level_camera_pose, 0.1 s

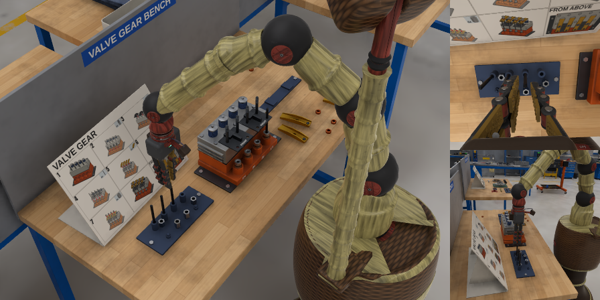R -194 1294 1133, 0 100 0, 60 0 80, 20. Base. Camera 1451, -2 72 69, 100 2 0
R452823533500600500560500580020 B500500500

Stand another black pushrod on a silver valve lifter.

R451824533500600500560500580020
